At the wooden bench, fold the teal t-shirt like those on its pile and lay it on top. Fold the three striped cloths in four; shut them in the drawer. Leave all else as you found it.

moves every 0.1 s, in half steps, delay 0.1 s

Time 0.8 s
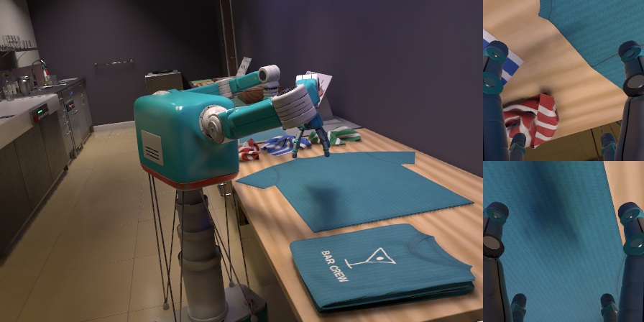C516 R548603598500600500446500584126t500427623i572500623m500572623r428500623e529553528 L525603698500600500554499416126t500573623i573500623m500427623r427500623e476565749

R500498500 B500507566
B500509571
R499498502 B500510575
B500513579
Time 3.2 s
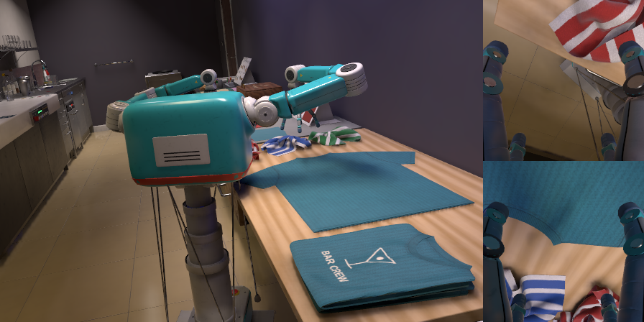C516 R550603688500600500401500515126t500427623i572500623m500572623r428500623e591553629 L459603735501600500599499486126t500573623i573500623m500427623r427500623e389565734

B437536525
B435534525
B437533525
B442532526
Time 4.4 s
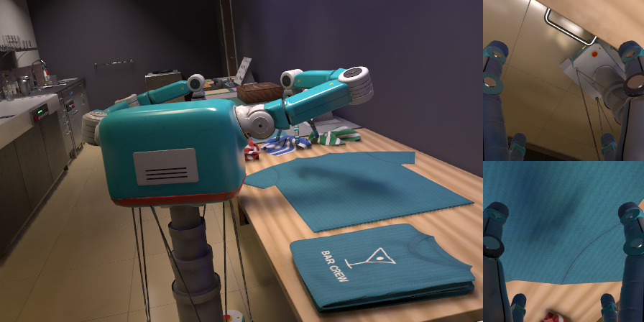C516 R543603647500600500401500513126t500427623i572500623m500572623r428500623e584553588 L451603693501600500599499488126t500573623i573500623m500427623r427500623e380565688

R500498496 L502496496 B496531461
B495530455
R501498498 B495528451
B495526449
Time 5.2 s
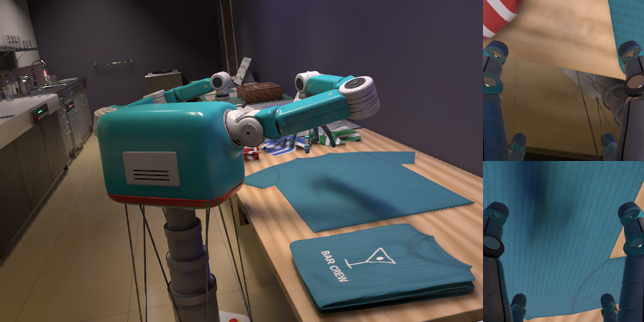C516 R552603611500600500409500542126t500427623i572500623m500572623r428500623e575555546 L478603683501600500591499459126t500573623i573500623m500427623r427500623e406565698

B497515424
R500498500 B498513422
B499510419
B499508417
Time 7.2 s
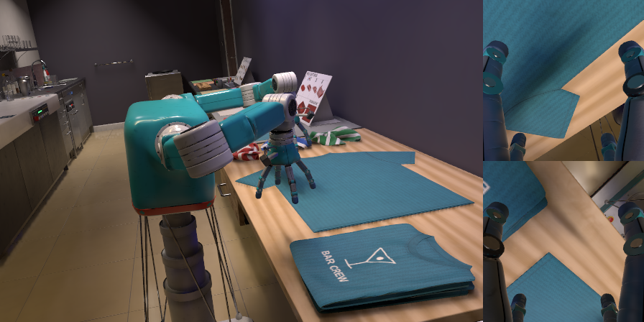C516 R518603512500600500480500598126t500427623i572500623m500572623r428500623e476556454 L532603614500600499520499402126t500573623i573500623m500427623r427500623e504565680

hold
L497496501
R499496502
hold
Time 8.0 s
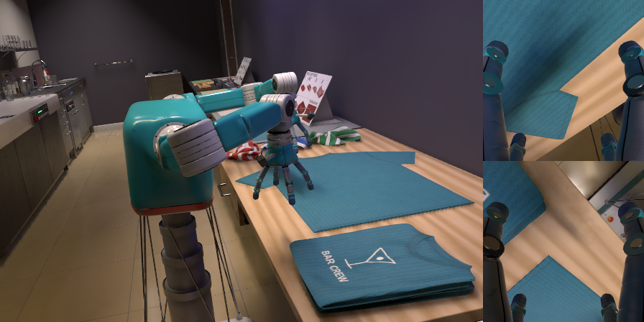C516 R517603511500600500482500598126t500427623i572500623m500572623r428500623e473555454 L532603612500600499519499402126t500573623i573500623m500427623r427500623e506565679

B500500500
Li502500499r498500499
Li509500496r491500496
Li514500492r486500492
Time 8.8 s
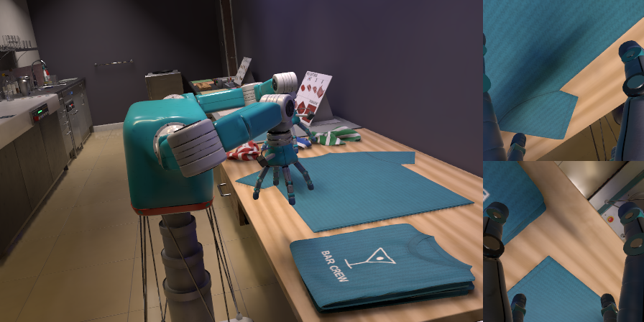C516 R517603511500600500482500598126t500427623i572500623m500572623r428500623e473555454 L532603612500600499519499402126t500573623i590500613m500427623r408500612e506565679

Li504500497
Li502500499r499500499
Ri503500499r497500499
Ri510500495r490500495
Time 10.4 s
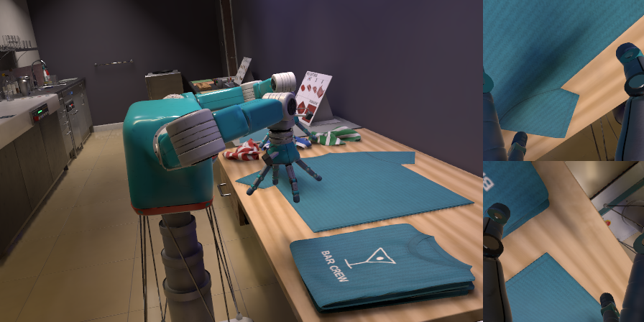C516 R518602512500600500472500596126t500429623i595500610m500571624r405500610e472550455 L531603614500600499519499402126t500570623i595500610m500430624r404500609e505563680

R516488508500464500500t500499499m500502499 L485500519t500500499m500499499e494488520
R516488508500462500500t500503501m500497501 L487502520t500498501m500502501e494494520
R518486505501462498500t500499499m500501499e505468521 L489500517t500488502i499500500m500517503r503500503
R513488505501462498500t500503501m500496501e505486516 L486502518t500496500i502500498m500502499r499500500
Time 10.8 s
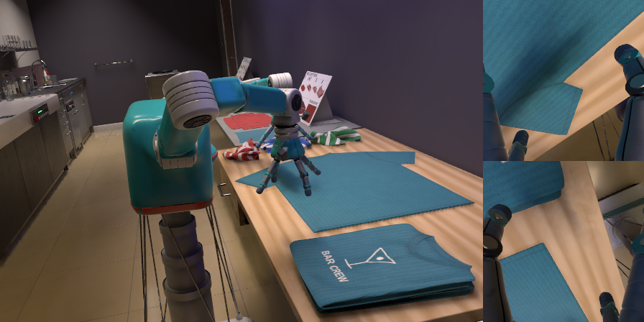C516 R522600513500600500445500583125t500431624i594500610m500569624r406500610e472533463 L528603618500600499519499402123t500568624i595500610m500432624r404500609e504561685

R513490505500464500500t500500499m500502499e508488515 L484502517i502500498m500499498
R515486506500464500500t500504501m500496501 L486498518t500502498m500496497
R515488506500462500500t500499499m500502499 L486500518t500495501i502500498m500508501r501500500
R512490507500462500500t500502500m500498500 L487502516t500501499m500499499r499500499
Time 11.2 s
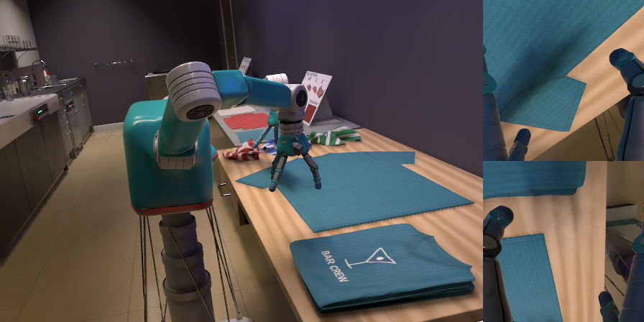C516 R525598514500600500426500567123t500432624i594500610m500568624r406500610e473530466 L526604621500600499519499402115t500564624i593500611m500436624r405500609e503562690

R512490507500462500500t500509502i500500499m500487503r500500499 L487502516502502501500t500495500i503500498m500505501
R512490507500464500500t500502499i502500498m500498499r498500498 L486500518t500489500i501500499m500515501r500500499
R513490505500464500500t500506501i501500499m500492502r499500499 L484500517t500497499i503500497m500502499r497500498
R513490505500462500500t500496499m500506498 L485502515t500499500m500502500
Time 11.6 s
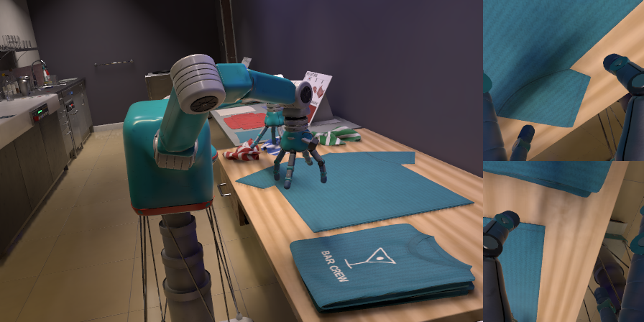C516 R528596516500600500410500544110t500438625i593500611m500561626r407500611e475527469 L523605625500600500518500402101t500558624i594500611m500443625r406500611e501563693

R513490505500462500500t500501500i503500497m500499500r497500497 L487502516t500494500i498500502m500508499r499500499
R512490507500464500500t500497499m500506498 L487502516t500500499i501500499m500498499r497500497
R512492507501464498500t500503500m500499500 L487502516t500497500i499500500m500506499r498500498
R512492507500462500500t500500499m500503498 L485502515t500503500i501500499m500495499
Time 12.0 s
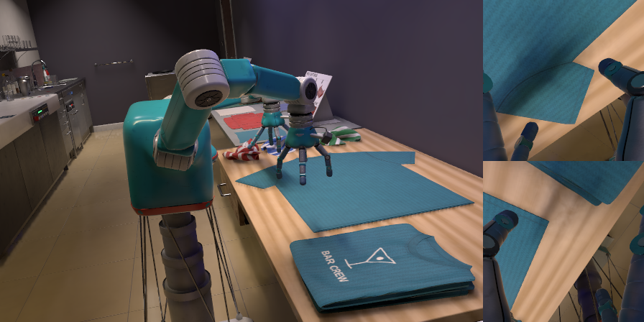C516 R532594517500600500401500514114t500436624i593500611m500564624r407500611e477525472 L520606629500600500518500402092t500553623i595500610m500449624r407500612e500564697

R513492505500462500500t500503500m500499500 L485502515t500499500m500498499r496500497
R511492506502464501500t500508501i502500498m500490502r498500498 L486502518i502500498r498500498
R511492506502464501500t500501500i504500497m500497500r496500497 L487502516t500498500i503500497m500501500r497500497
R511494506500462500500t500503500i503500497m500494500r497500497 L485502515t500496500m500505500r499500499
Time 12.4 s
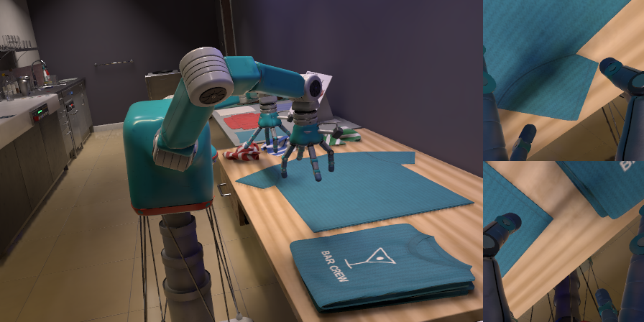C516 R534593518500600500401500489109t500440624i593500612m500562624r407500612e480524474 L518607632500600500518500402093t500553623i593500611m500447623r406500610e498564701

R511494506501462498500t500496499i504500497m500505498r496500497 L485502515t500499500m500501500r498500498
R511494506501464498500t500500499m500500499 L485504515t500497500m500505500r499500500
R512496504500464500500t500498499m500502499 L485504515t500501500m500501500
R511496506500462500500 L485502515t500499500m500504500
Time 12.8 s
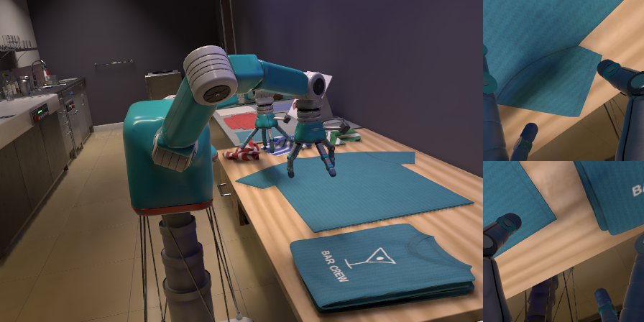C516 R537592520500600500408500461107t500440623i595500610m500560624r405500610e482523476 L515608635500600500518500402088t500551623i593500612m500450623r404500608e496565705

R511494506500462500500t500499500 L485502515t500492499i502500499m500513499r502500502
R509494505500464500500 L485504515t500497500i504500497m500501500r499500499
R509494505500464500500 L485504515t500495500i503500498m500508500r499500499
R510496507500462500500 L485504512t500501500i502500498m500496500r498500498
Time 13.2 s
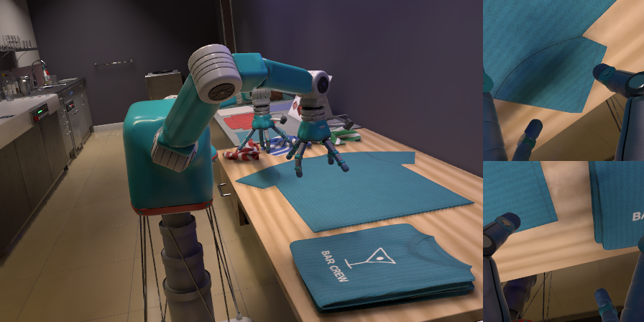C516 R539592521500600500422500437107t500439623i596500609m500560623r404500609e484523478 L512609639500600500518500402075t500546623i594500611m500458623r406500610e494566708

R511496506500462500500t500501500m500499500 L485504512t500499500m500499500
R511496506501464498500 L485504515t500499500
R508494506503464499500t500501500 L485504515m500501500
R509494505502462501500 L486504513t500497500m500504500
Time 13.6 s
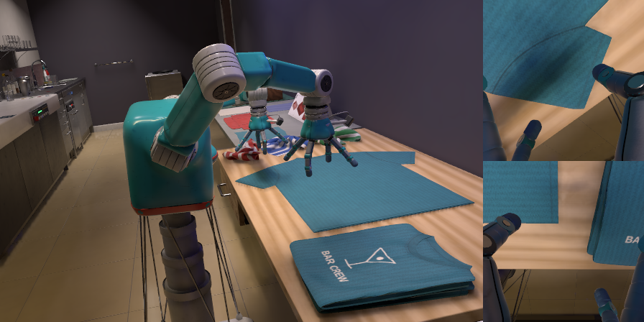C516 R542591522500600500443500418106t500440623i596500609m500560623r404500609e486523480 L509611642500600500518500402076t500545623i596500609m500456623r406500610e491567712

R511496506500462500500t500501500m500499500 L485504512t500499500m500501500
R511496506500464500500t500503501i499500500m500495501r501500500e512506504 L484506514t500496500m500505500
R508496506500464500500t500501500i500500499m500499500r500500499e511508501 L484506514t500499500m500501500
R507496504500462500500t500503500i501500500m500496500r499500500 L485504512t500497500m500505500
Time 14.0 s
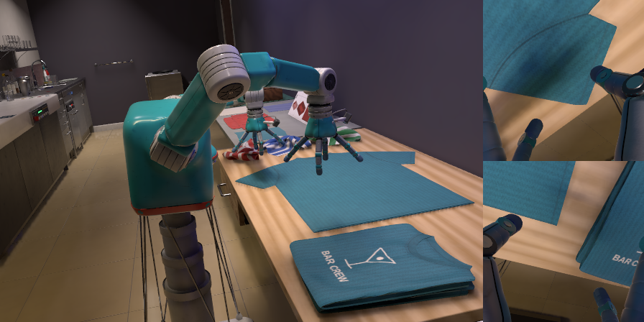C516 R545591523500600500472500404102t500442623i595500609m500558624r405500609e488524481 L505612645500600500518500402070t500542623i596500609m500459623r406500610e489568715

R509496505500462500500t500500499m500501500 L486504513t500499500m500501500
R508496506500464500500 L486506513t500497500m500504500
R508496506500464500500t500499500m500501500 L484506514t500499500m500501500
R509496505501464498500 L484506514t500497499m500505499
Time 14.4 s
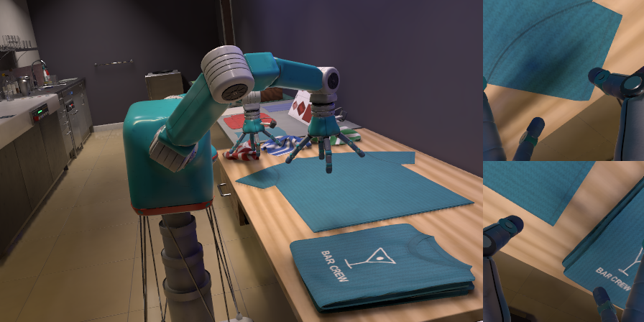C516 R547590525500600500500500400102t500442623i596500608m500558624r404500608e490524482 L503614648500600500518500402065t500540623i596500609m500462623r406500610e486568718

R508496506501462498500 L485506512t500499500m500501500
R506496506500462500500t500501500 L485506512t500497499m500504499
R507498504500464500500 L485506512t500499500m500500501
R507498504500466500500 L485506510t500498500m500503500
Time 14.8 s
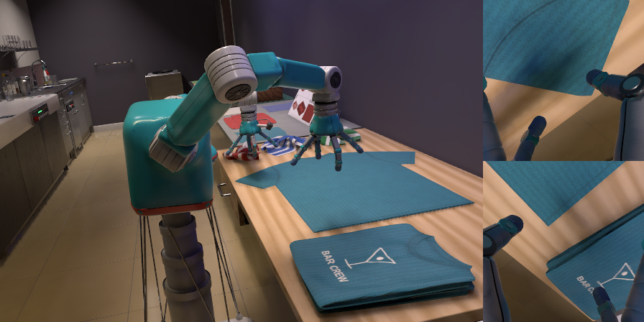C516 R549590526500600500528500404101t500443623i596500608m500557624r404500608e492525483 L499616651500600500518500402060t500538623i596500609m500465623r405500610e483569721

R506496506500468500500 L486506509t500493499i497500502m500510498r500500499e489498512
R504496505500474500500 L489504508t500497500i501500500m500501500r498500498e490496511
R502498501500482500500 L492500507m500498500r497500497
Lm500495501r498500498
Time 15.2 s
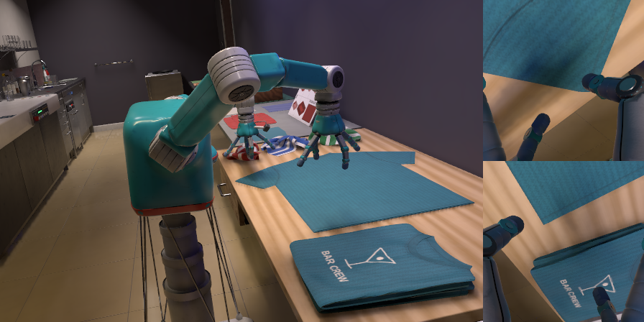C516 R550590527500600500548500413101t500443623i596500608m500557624r404500608e493526484 L497617653500600500518500402051t500533622i595500609m500469622r407500611e481569723

R500498500500498500500 L497500501r498500498
hold
Lr498500498
hold
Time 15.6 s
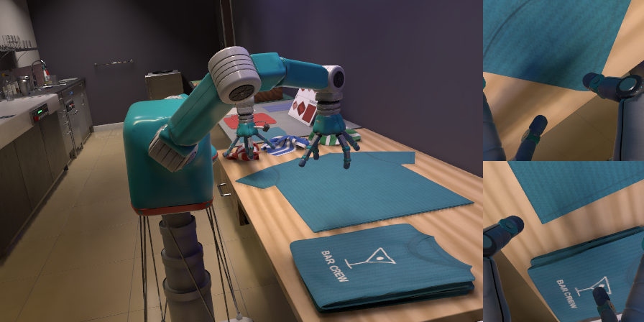C516 R551590527500600500551500414101t500443623i596500608m500557624r404500608e494525485 L497618653500600500518500402055t500534623i596500608m500466623r407500612e480569724

Lr498500498
R497496501 Lr498500498
R496494500 L498496499r498500498
Lr498500498
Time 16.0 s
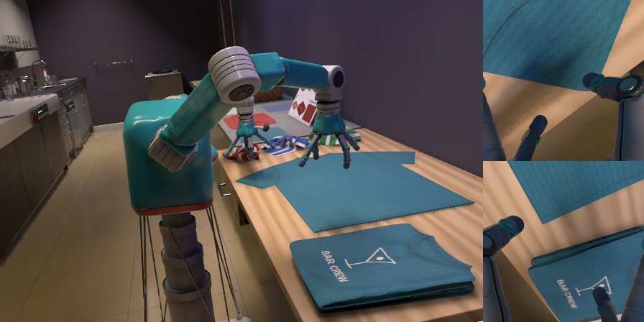C516 R550590527500600500550500414101t500443623i596500608m500557624r404500608e494525485 L497618653500600500518500402055t500534623i596500608m500466623r409500613e480569724

hold
L497496501
Lr496500497
R497498501500502500500 L498498499500502500500
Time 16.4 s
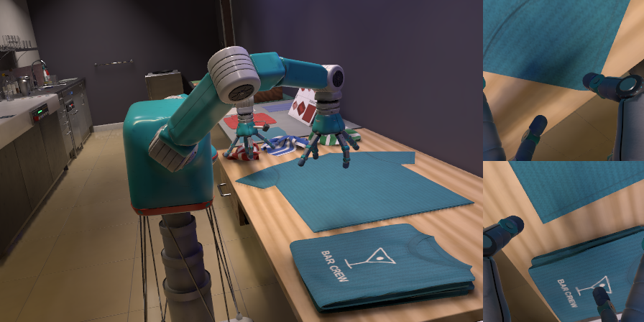C516 R550590527500600500550500414101t500443623i596500608m500557624r404500608e493525484 L497617653500600500518500402055t500534623i596500608m500466623r410500614e480569724

R495500502500506500500t500506501i499500501m500492501r501500501 L497498496500510500500
R492504503500512500500t500504500i501500500m500496499r499500500 L496498495500518500500r497500497
R491508504500520500500t500508500i499500501m500489500r501500501 L495498497500526500500m500501500r497500497
R488512505500526500500t500497500m500501499 L495498497500530500500t500499500m500502500
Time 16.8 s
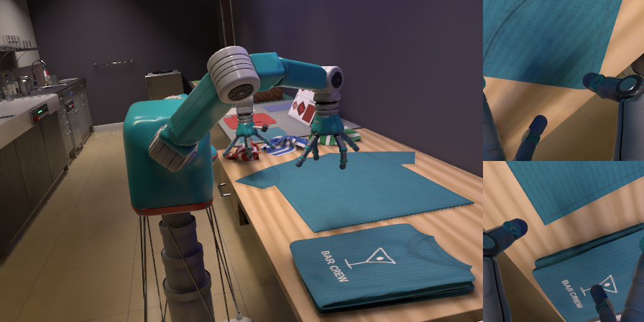C516 R549591527500600500545500410091t500447623i597500608m500552624r403500608e493525484 L496617652500600500509500400055t500534623i596500608m500466623r407500611e481569723

R487514507500526500500t500501500i499500500m500499500r501500500 L494500494500534500500t500496499i498500502m500507498r498500498
R487518507500528500500t500503500i501500499m500491499r499500499 L494502494500536500500t500500501i501500500m500501500r496500497
R487522507501528498500t500500499i503500497m500499500r497500497 L494502494500536500500t500500501
R488522505500528500500t500504500m500497500e502506496 L493502496500534500500t500500501m500498501r497500497
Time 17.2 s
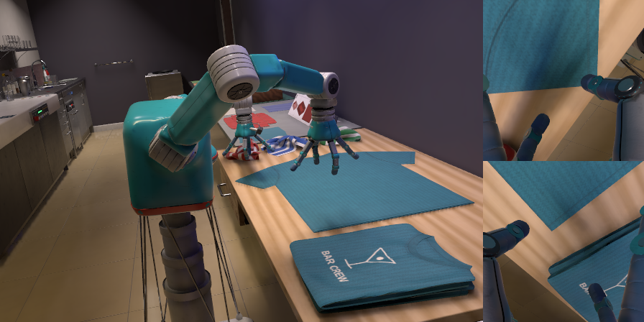C516 R547595529500600500525500403083t500450623i593500611m500547623r407500611e493525485 L495618651500600500483500401050t500533623i597500608m500469622r407500612e481570723

R489524503500528500500t500504500 L493504496500534500500r497500497
R488528505500528500500t500504500i503500497m500496500r497500497 L496504495500536500500r497500497
R488530505500528500500t500503500 L496504495500536500500m500501500r498500498
R488532505500528500500t500504500m500495500 L493506496500536500500t500499500r497500497
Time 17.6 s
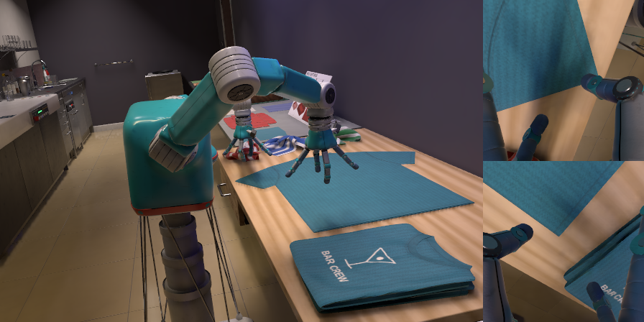C516 R545601530500600500504500400079t500453623i593500611m500545623r407500611e493525485 L494619651500600500457500410051t500532623i595500609m500468623r407500611e482572722

R491532504500528500500t500505500 L493508496500536500500
R491534504500526500500t500505500m500495500 L493508496500536500500t500498500i501500499m500502500
R492536503500526500500t500505500e512512499 L493508496500534500500t500499500m500501500
R492536503500528500500t500506500i503500497m500491499r497500497e514520494 L493508496500534500500t500498500m500501500
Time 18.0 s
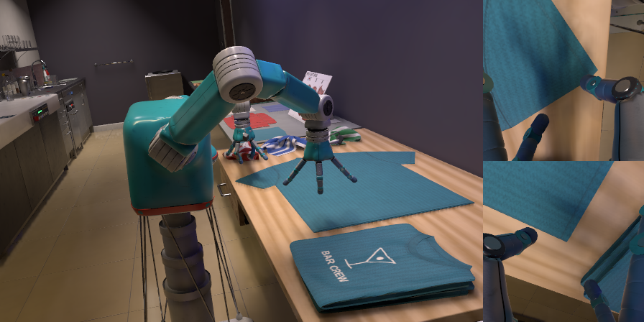C516 R543609531500600500483500401069t500458623i593500612m500541623r407500612e495526487 L493621650500600500434500425048t500531623i595500610m500469623r407500612e483573721

R492536503501528498500t500501500i504500497m500499500r496500497 L495510497500536500500t500499500i502500498r498500498
R493538505501528498500t500505500m500496500 L495512497502536501500m500501500r497500497
R493538505500526500500t500505499i503500497m500493499r497500497 L494512499500536500500
R493542501500524500500t500501500m500499500 L494516499500534500500m500501500r497500497e499506502
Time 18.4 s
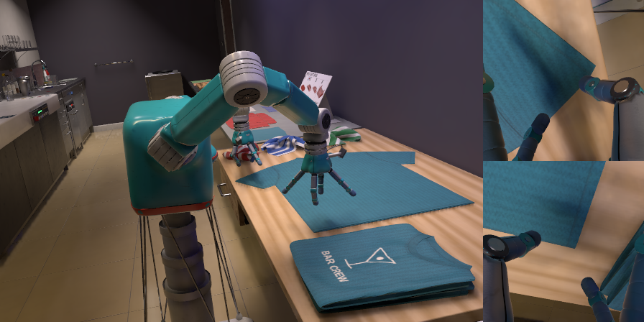C516 R542618532500600500462500407059t500463623i595500610m500536623r405500610e498528487 L492624649500600500417500445046t500529623i595500610m500470623r408500612e483575721

R493546501500520500500t500502500i501500499m500497500r499500499 L492524498499534502500
R495550502500518500500t500510497i498500502m500486496r502500502e523520512 L493532496499534502500m500501500
R496550503500516500500t500504500i501500500m500496500r499500500e524530501 L495536497500532500500
R496544503500514500500t500503501m500498501e521534495 L496532498500528500500
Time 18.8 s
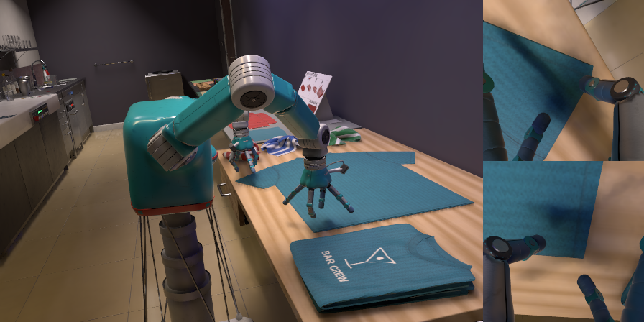C516 R541627532500600500450500413049t500468622i596500609m500530622r404500609e502531490 L491630649500600500406500465046t500529623i595500610m500471623r408500612e483578721

R497532501500510500500t500502500m500497500e514528496 L496524498500520500500
R497520501501506498500t500499501m500502501e507520495 L496514500500512500500
R497508501t500500501i502500498r498500498 L496506500500506500500
Rt500500501i502500498m500503501
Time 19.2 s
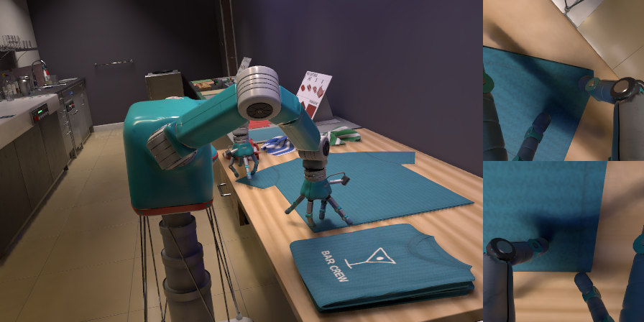C516 R541636533500600500443500418042t500471623i595500610m500526622r405500610e505537489 L490636649500600500402500482045t500529623i595500610m500471623r408500613e482582721

hold
hold
R498500499 L500500500
R498504499 L500504500
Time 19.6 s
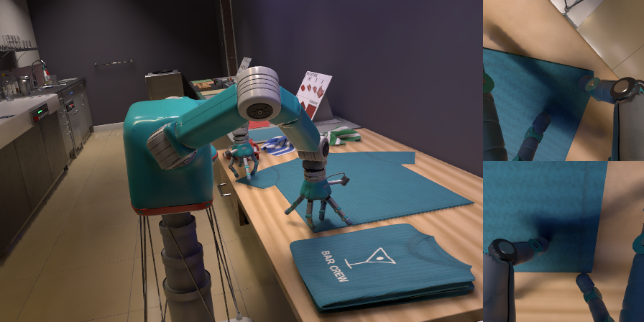C516 R541636533500600500443500418043t500471623i595500610m500528623r405500610e505537489 L490636648500600500402500482045t500529623i595500610m500471623r408500613e482582721

R500506500 L500508500
R500506500e504510497 L498508499
R499506497e503512495 L498508499
R499506497e503512495 L498506499
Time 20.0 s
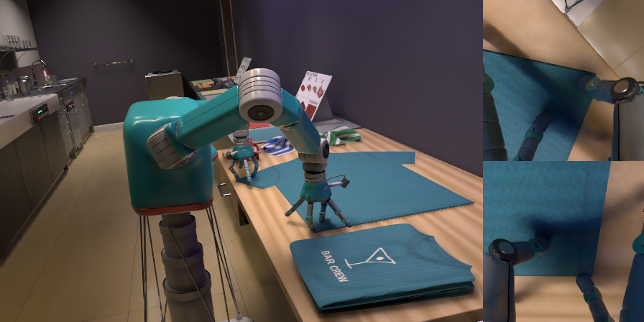C516 R541637533500600500443500418043t500471623i595500610m500528623r405500610e506538489 L490638649500600500402500482045t500529623i595500610m500471623r408500613e482583721

Re503506499 L499504502
Rt500499500 L500500500
hold
hold
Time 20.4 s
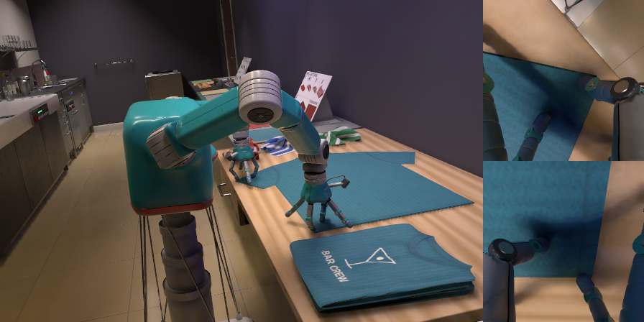C516 R541638533501600500443501418043t500472623i595500610m500529623r405500610e506539488 L490639649500600500402500482045t500529623i595500610m500471623r408500613e482584721

L500500500
L500502500
R498502499 L498504499
L498504499t500499500
